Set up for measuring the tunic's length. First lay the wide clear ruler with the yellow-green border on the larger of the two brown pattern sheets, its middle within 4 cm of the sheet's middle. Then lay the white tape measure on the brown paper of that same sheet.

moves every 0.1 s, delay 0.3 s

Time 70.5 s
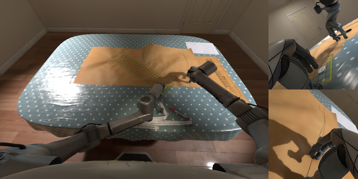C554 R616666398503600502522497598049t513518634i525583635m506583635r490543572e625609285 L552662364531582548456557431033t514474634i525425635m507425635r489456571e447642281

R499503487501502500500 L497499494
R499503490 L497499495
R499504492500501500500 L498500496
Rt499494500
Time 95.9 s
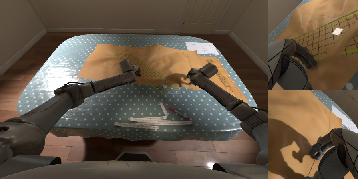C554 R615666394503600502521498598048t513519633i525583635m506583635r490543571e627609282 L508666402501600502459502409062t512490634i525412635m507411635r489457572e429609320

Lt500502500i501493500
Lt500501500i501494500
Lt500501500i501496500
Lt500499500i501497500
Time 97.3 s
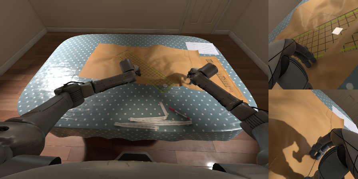C554 R615666394503600502521498598048t513519634i525583635m506583635r490543571e627609282 L508666402501600502459502409068t512492634i526405635m507410635r489457572e430609320

Lt498514501i500495500m500490502
Lt497520501i501493500m500486502
Lt497517500m500495500
Lt498514500i500499500m500499500
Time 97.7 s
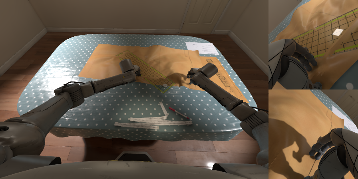C554 R615666394503600502521498598048t513519635i525583635m506583635r490543571e627609282 L508666402501600502459502409038t515473633i525416635m507421633r489456569e430609320

Rt500499500 Lt498511500i500501500m500502500
hold
Lt499506500
hold
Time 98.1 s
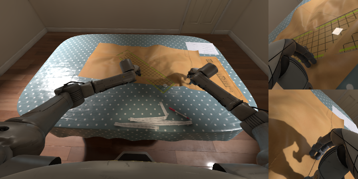C554 R615666394503600501521498598048t513519634i525583635m506583635r490543571e627609282 L508666402501600502459502409065t512490634i526409635m507409635r489456571e430609320

Lt499504500
Lt500503500
Lt500502500
L499503498502500501500t500501500
L500503498504500505500
L500504498504500506500t500502500i500498500m500498500
L500504499
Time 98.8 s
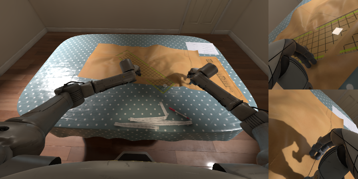C554 R615666394503600502521498598048t513518634i525583635m506583635r490543571e627609282 L508666402501600502459502409066t512492634i526410635m507410635r489456571e430609320

L500504500t499504500i500496500m500496500
L500504501501500500500
L500504501t499504499i500495500m500496500
L500504501i500494500
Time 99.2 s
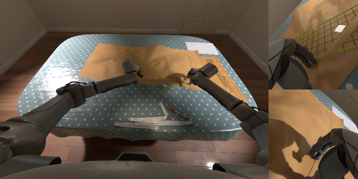C554 R615666394503600502521498598048t513519634i525583635m506583635r490543571e627609282 L509666402494600505459503409068t512492634i526409635m507408635r489456571e432609321

L500504501t499504500i500491500m500497500
L500503501t499504500i500490500m500498500
L500503501i501490500m500498500
L500503501t499504500i501491499m500497500
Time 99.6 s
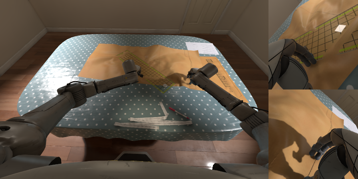C554 R615666394503600502521498598048t513519634i525583635m506583635r490543571e627609282 L509666402494600506459503409073t511496633i525408635m507405635r489456571e432609321

L500503501t499504500i501492499m500496500
L500503501t499504500i501493499
L500503501t499504500i501494499m500497500
L500503501t499504500i500494499m500497500
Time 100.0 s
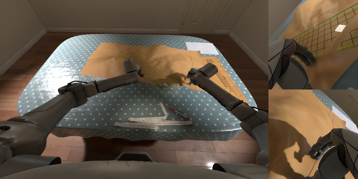C554 R615666394503600502521498598048t513519634i525583635m506583635r490543571e627609282 L510666403494600505459503409082t511499633i525400636m507402635r489456571e433609321

L500503501t499505500i500494499m500496500
L500502500
L500502500
Li501498500
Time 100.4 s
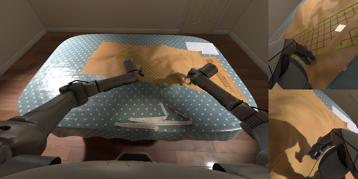C554 R615666394503600502521498598048t513518634i525583635m506583635r490543571e627609282 L510666404494600505459502409091t510503634i526394635m507397635r489456571e435608322

hold
L499502499500500500500t500499500i501499500
Li501500500
Lm500501500
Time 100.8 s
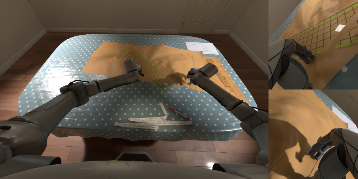C554 R615666394503600502521498598048t513518634i525583635m506583635r490543571e627609282 L510667405494600505459502409096t509506634i526392635m507395635r489456571e435608321

Lt500491501i500505501m500505500r500500499
Lt500484502i499509501m500508500r500500497
Lt500481502i499510502m500509500
Rt500499500 Lt500499500i500501500m500496500r500500501
Rt500499500 Lr500500503
Li501495499
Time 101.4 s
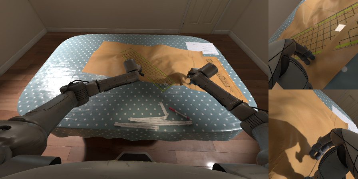C554 R615666394503600502521498598048t513519634i525583635m506583635r490543571e627609282 L510666405494600505459502409085t510501634i525398636m507402635r489456569e435608322

Lt499504499i500497499
Li500499500
L498501498t499504499
Rt500500501 L498498497t500499500i500503500m500503500
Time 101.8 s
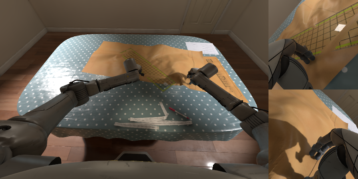C554 R615666394503600502521498598048t513518634i525583635m506583635r490543571e627609282 L511666405494600505459502409090t510501634i526394635m507395635r489456571e435608322

L498494497t501494500i500507500m500506500
L499489497t502489500i500510500m500509500
L500483497t502488500i500510500m500510500
L500481496499502500500t501495500i500506500m500505500
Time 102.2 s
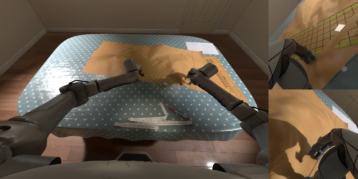C554 R615666394503600501521498598048t513518634i525583635m506583635r490543571e627609282 L510666404494600505459502409091t510503633i526396635m507397635r489456571e435608321

L503485494497505500500t501495500i500505500m500505500
L507491492495508500500t500491500i500504500m500504500r500500499
L509496490494509501500t500498500i500502500m500501500r501500500
Rt500500499 L510498489494510501500t500494500i500504500m500503500r500500499e504487509
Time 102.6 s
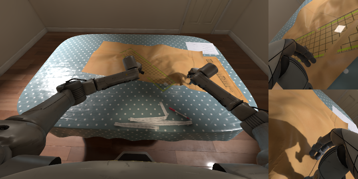C554 R615666394503600501521498598048t513519634i525583635m506583635r490543571e627609282 L510659403494600505457502410069t512492634i526407635m507406635r489456571e432607322

L511499489493511501500t499503500i500499500m500499500r500500501
L510499490493511501500i500499500
L510501491494510500500m500499500
L507504492495508500500
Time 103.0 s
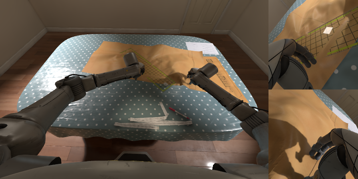C554 R615666394503600501521498598048t513518634i525583635m506583635r490543571e627609282 L515658397492600496443492418059t513486634i525411635m507410635r489456571e433601326

Rt500501501 L504508495497505500500
L502511497
L500511498
L499510499
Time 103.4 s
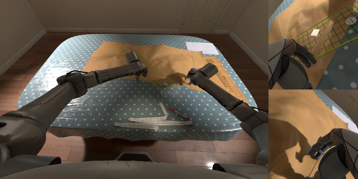C554 R615666394503600502521498598048t513518633i525583635m506583635r490543571e627609281 L518660394491599490434487426064t512489634i526409635m507409635r489456572e435599327

L499507499
L499505498
L498503497500500500500
L497502495
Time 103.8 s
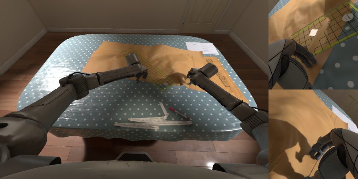C554 R615666394503600501521498598048t513519634i525583635m506583635r490543571e627609282 L519664394491599490434486426064t512489634i526409635m507409635r489456572e436601326

L496502493
L495502491499499500500i501502500
L495502489499498500500
L495502489499498501500i501504500
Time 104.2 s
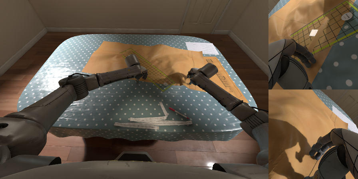C554 R615666394503600501521498598048t513519634i525583635m506583635r490543571e627609282 L518665393491599490434487426065t512489634i525407635m507409635r489456572e436602326

L494502489499498501500
L494502489i500505500
L494502489499498501500i500505501
L494502489499498501500m500500501
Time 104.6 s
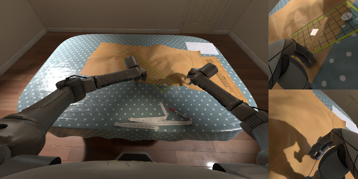C554 R615666394503600501521498598048t513519634i525583635m506583635r490543571e627609282 L517665389492599490436487425065t512489634i526407635m507409635r489456572e433604324

L494502489499498501500i500506501
L494502489
L494503489499498501500
L494503489i500506500m500499500
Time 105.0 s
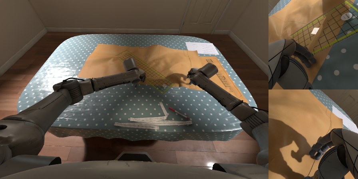C554 R615666394503600501521498598048t513519634i525583635m506583635r490543571e627609282 L515665385492599490438487423065t512489634i526407636m507409636r489456572e429606323

L494503488499498501500m500499499
L494503488499498501500
L494502489498498501500i500506499
L494502490498498501500i499507499
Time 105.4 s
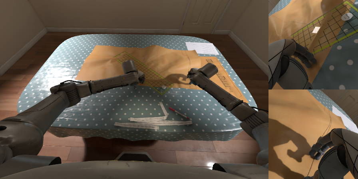C554 R615666394503600501521498598048t513519634i525583635m506583635r490543571e627609282 L513665382492599490440488421064t512489634i526408636m507410636r489456572e426607321

L495503492
L496502494i499502500
Li500496500m500504501
Li500495500
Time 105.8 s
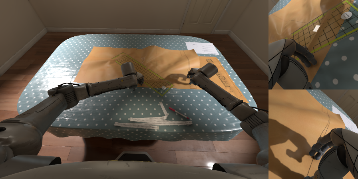C554 R615666394503600501521498598048t513519634i525583635m506583635r490543571e627609282 L511665378493599489442487419063t512489634i526413635m507406635r489456572e423609319

Lm499506501
Lm499507500
Lm499508500
R500502498
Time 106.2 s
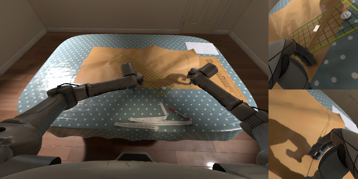C554 R615666394503600501521498598048t513519634i525583635m506583635r490543571e627609282 L511665377493599489442487419066t512489634i525410635m507405635r489456572e422610318

R500500498 Lm499508500
R500496498t500499500 L498502498499499501500m499508500
R499491499 Lm499508500
R498482499 Lm500506501
R496476497501499500500 Li501498501m500505501
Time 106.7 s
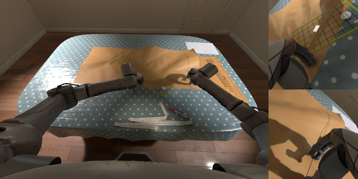C554 R615666394503600501521498598047t513519634i525583635m506583635r490543571e627609281 L511665377493599489442487419065t512489634i525410635m507407635r489456572e422610318

R491476493503496500500 L498502498m500504501
R483480489505493501500 L498502498m500502500
R475486483507489502500 Li501498500m500501500e500498502
R468491479509486502500e510503478 Li501497500
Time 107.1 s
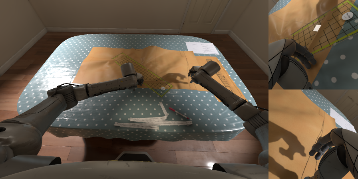C554 R615660393503600503520497598048t513518634i525583635m506583635r490543571e629607280 L511665377492599489443487419062t512489634i525410635m506412636r489456572e422610318

R466495477509485502500 Lm500499500
R465496477509484503500
R464497477510483503500 Lm500498499
R464497477510483503500 Lm501497499
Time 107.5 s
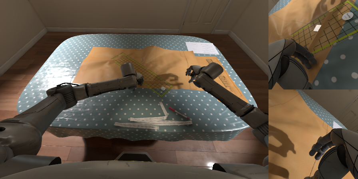C554 R605654387501599513506487599049t513518634i525583635m506583635r490543571e634608272 L511665377493599489443487419062t512489634i526410636m506413636r489456572e422609318

R465497477510484503500t500501500
R465497477510484503500 Lm500498500
R464498477510484503500
R465499477509485503500 Li500497500
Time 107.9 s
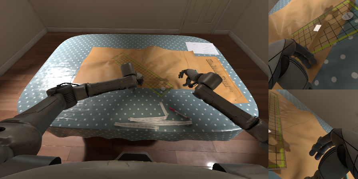C554 R589652379493596526483473595049t513518634i525583635m506583635r490543571e636611262 L511665377493599489443487419063t512489634i526409636m507411635r489456572e422609318

R466501478508487503500
R468504480506490502500
R472508483503494501500
R477510486502497501500
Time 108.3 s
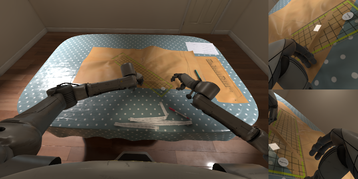C554 R574651370483591537464459584048t513519634i525583635m506583635r490543571e636614254 L511665377493599489443487419064t512489634i526409636m507409635r489456572e422609318

R483508491
R490505494
R495502497
Li501497500
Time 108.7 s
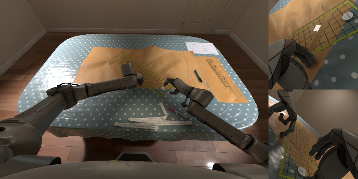C554 R562654363477588541456453577048t513519634i525583635m506583635r490543571e632620249 L511665377493599489443487419064t512489634i525409635m507409635r489456572e422609319

hold
hold
hold
hold
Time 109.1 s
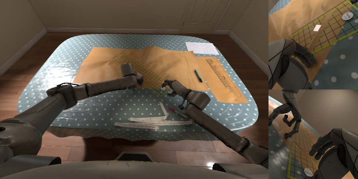C554 R560655361477588541456453577048t513519634i525583635m506583635r490543571e630622248 L511665377493599489443487419064t512489634i526409635m507409635r489456572e422609319

hold
R500500500
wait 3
R498502498
R497506496 L499503499
R495511495
R495514494 L499504498
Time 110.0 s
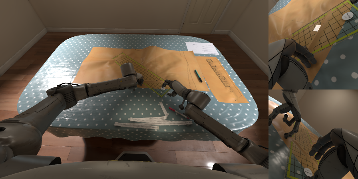C554 R560655361477588541456453577048t513519634i525583635m506583635r490543571e630622248 L511665377493599489443487419064t512489634i526409635m507409635r489456572e422609319

R496513496
R497510499 Li500496500
R497506501 Lm500499501
R496502503
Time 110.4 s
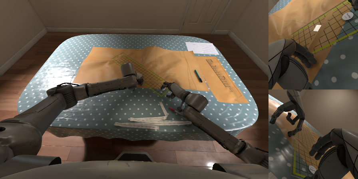C554 R558660360477588541456453577048t513519634i525583635m506583635r490543571e627625246 L511665377493599489443487419063t512489634i526410635m507410635r489456572e422609319

R495501504t500499500
R495501505 Li501496501m501499501
R495501505
R494501505t500498500
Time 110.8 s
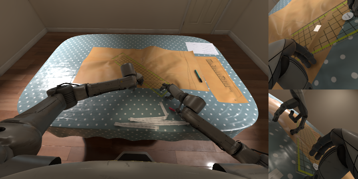C554 R557663361477588541456453576047t513520634i525583635m506583635r490543571e625627247 L511665377493599490443487419064t512489634i525409635m506409635r489456572e422609319

R494500505 Lm501498500
R495500505
R495501505t500498500 Li501495500
R495501505t500498500
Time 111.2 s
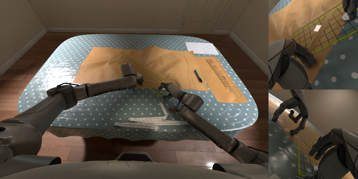C554 R555663362477588541456453577047t514520634i525583635m506583635r490543571e624628249 L511665377493599490443488419064t512489634i526409636m507409636r489456572e422609319

R494502506 L499504499m500499500
R493502506t500502501 Li501495499m499499500
R493503506t501505501
R493504507t501507501 Lm499500500
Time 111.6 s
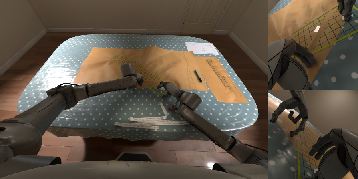C554 R553662365477588541456453577052t513515634i525583635m506583635r490543571e622628252 L511665377493599490443488419064t512489634i525409636m508408635r489456572e422609319

R492505507t502510500 Li501496500
R492505507t502513500
R492506507t503515500 Li501498500
R492506507t503518499 Lm501502500
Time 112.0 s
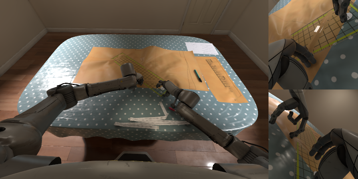C554 R552662367478589540456454577057t512510634i525583635m506583635r490543571e622628255 L510665378493599490443487419066t512489634i525407635m506407635r489456572e422609319

R492506506t503519499 Li502499501m502502501
R493505505t503520499 Li502500501
Rt504521498
Rt504522498 Li503501500
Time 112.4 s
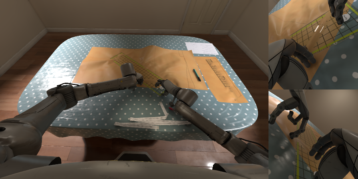C554 R550662369479589540455455577057t512510634i525583635m506583635r490543571e621629257 L510665378492599490444487418066t512489634i525406635m506408635r489456572e422609319

Rt504523498 Li504501500m501501500
Rt504524497
Rt504524497 Li504501500
Rt504521497 Li503501500
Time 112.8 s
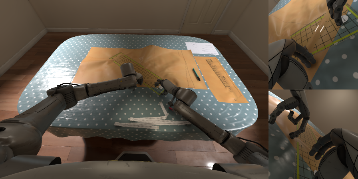C554 R549662369479589539455455577054t512512634i525583635m506583635r490543571e620629258 L510665378492599490444487418065t512489634i524407636m507409636r489456572e422609319

R496501502 Lm500499500
Li503501500
Li503502501
Rt503516497 Lm500498500
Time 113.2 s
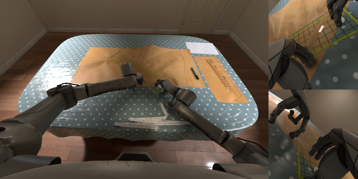C554 R549663369478589540455454577046t514520634i525583635m506583635r490543571e619629257 L510665378492599490444487418064t512489634i526408635m507410635r489456572e422609319

Rt503515497
Rt503514497 Lm500499500
Rt502513498
Rt502512498
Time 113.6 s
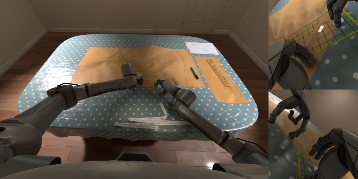C554 R549663369478589540456454577045t514522634i525583635m506583635r490543571e619630257 L510665378493599490444487418064t512489634i526409636m507410635r489456572e422609319

Rt502511498
Li502501500
Rt502510498
hold
Rt502509499
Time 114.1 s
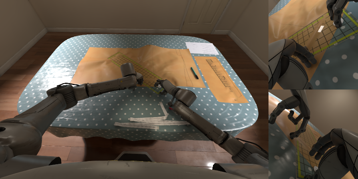C554 R549663369478589541456454577045t514522634i525583635m506583635r490543571e619630256 L510665378493599490444488418064t512489634i526409636m507409635r489456572e422609319

Rt501508499
hold
Rt501507499
hold
Rt501506499
Li502502500m499500500
Rt501505500
R498500500
Rt501504500
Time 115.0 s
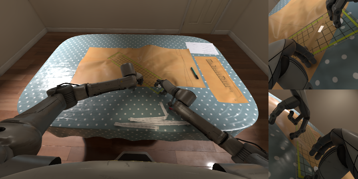C554 R549663369477588541456453577045t514521634i525583635m506583635r490543571e619630256 L510665378493599490444487418064t512489634i526409635m507409635r489456572e422609318

hold
Rt501503500
hold
Rt500502500
hold
Rt500501500 Lm501500500
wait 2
R498501500t500500499
R497501501 L500505497
L500506497
R497501501t500500501 L499506496m500500501
R497501501t500501501 L499506496
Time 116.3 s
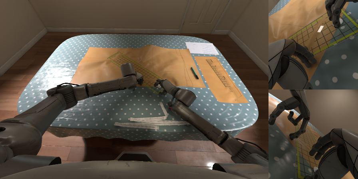C554 R549663369477588541456453577046t514520634i525583635m506583635r490543571e619630256 L511665378493599490443487418064t512489634i526409635m507409635r489456572e422609318

R497501502
R497502502 Li501501501
R497502502500500501500
R497502502
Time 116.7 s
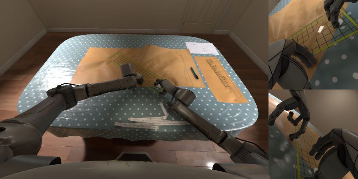C554 R548662370477588541456453577049t513518634i525583635m506583635r490543571e618630257 L511665378493599490443488418064t512489634i526409635m507409635r489456572e422609318

R497503502t501504500
R497503502
Rt501505500
Rt501506500
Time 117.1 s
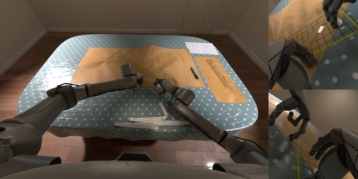C554 R548662371477589540456454577050t513516634i525583635m506583635r490543571e618630259 L510665378493599490443488418064t512489634i526409636m507409636r489456572e422610319

hold
Rt501507499
Li502501500
Rt501508499
R497502501
R496502502t501508500 Lm499500500
Rt501509500 Li501501500
R496502502
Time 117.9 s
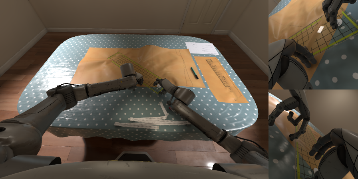C554 R548662371477589540456454577050t513516634i525583635m506583635r490543571e618630259 L510665378493599490443488418064t512489634i526409636m507409636r489456572e422610319

R496503503t502510499
R495503503t502511499 Li502501500
R495503503 Lm501500500
R495503503t502512499
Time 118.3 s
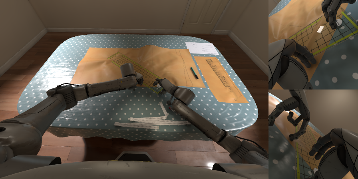C554 R547662371478589540456454577051t513516634i525583635m506583635r490543571e618630259 L510665378493599490443488418064t512489634i525409635m506409635r489456572e422610319

R495503503t502513499
R494503503t502514499
Rt502515499 L500506497
Rt503516499
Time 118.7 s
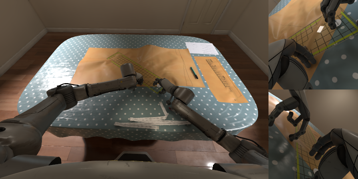C554 R547662372478589540456454577051t513515634i525583635m506583635r490543571e618630260 L510665378493599490443488418064t512489634i525409635m506409635r489456572e422610319

hold
Rt503517498 Li503501500m501499500
Rt503517498 Li503501501
Rt503517498 Lm501499501
